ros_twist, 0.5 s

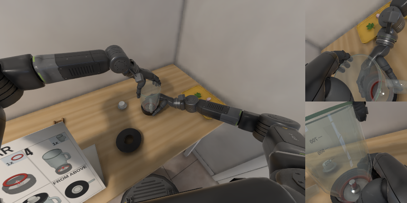R 477 -74 26, -14 86 -49, 96 24 16, 94, tips 17 -5 125, 19 104 122, 4 104 126, -13 101 122, -28 102 104. L 479 -61 151, 0 -1 -100, -47 88 -1, 96, tips 17 8 123, 20 -116 118, 3 -111 125, -13 -105 122, -28 -103 103. Base. Head -10 49. Camera 72 -15 544, 64 -11 -76, -17 -99 0

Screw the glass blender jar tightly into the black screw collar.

right_twist: {linear: {x: 0.001, y: 0.000, z: 0.000}, angular: {x: 0.00, y: 0.00, z: 0.00}}
right_gripper: {position: 0.078}
right_thumb: {thumb_x: -0.006, thumb_y: -0.002, thumb_z: 0.001}
right_index: {index_x: 0.003, index_y: 0.002, index_z: 0.000}
right_middle: {middle_x: 0.000, middle_y: -0.002, middle_z: 0.000}
right_ring: {ring_x: 0.000, ring_y: -0.002, ring_z: 0.001}
right_little: {little_x: -0.001, little_y: -0.002, little_z: 0.001}
left_twist: {linear: {x: 0.005, y: 0.000, z: 0.000}, angular: {x: -0.01, y: 0.00, z: -0.62}}
left_gripper: {position: 0.092}
left_thumb: {thumb_x: 0.000, thumb_y: 0.000, thumb_z: 0.000}
left_index: {index_x: 0.000, index_y: 0.002, index_z: 0.000}
left_middle: {middle_x: 0.000, middle_y: 0.000, middle_z: 0.000}
left_ring: {ring_x: 0.003, ring_y: -0.001, ring_z: -0.001}
left_little: {little_x: 0.000, little_y: 0.000, little_z: 0.000}
cmd_vel: {linear: {x: 0.000, y: 0.000}, angular: {z: 0.000}}
head: {pan: 0.00, tilt: 0.00}
